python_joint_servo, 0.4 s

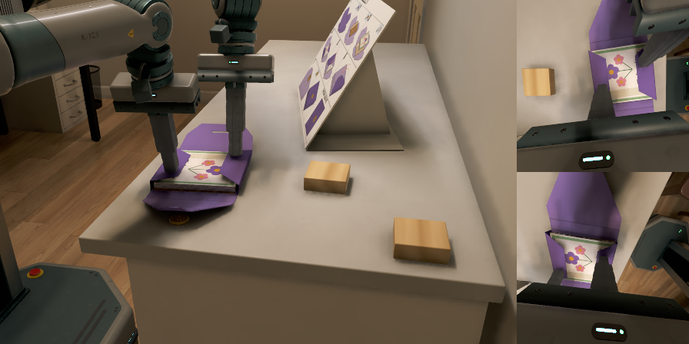R joints 88 47 -89 115 94 -78 -26, 545 -170 853, -1 24 -97, -100 -6 -1, 0. L joints 113 0 -128 79 -48 48 150, 647 -110 861, 1 -25 -97, -100 -5 0, 0. Torso joints 600. Base. Camera 848 -934 1224, -17 88 -44, 98 18 -2
right.servo_j([1.533, 0.821, -1.547, 2.005, 1.644, -1.354, -0.455])
right.gripper.move(0.000)
left.servo_j([1.964, -0.007, -2.234, 1.371, -0.840, 0.838, 2.625])
left.gripper.move(0.000)
torso.move(0.600)
base.move(0.000, 0.000, 0.000)

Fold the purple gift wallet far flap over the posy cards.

right.servo_j([1.539, 0.822, -1.542, 1.984, 1.656, -1.364, -0.476])
left.servo_j([1.954, -0.011, -2.246, 1.386, -0.849, 0.814, 2.637])
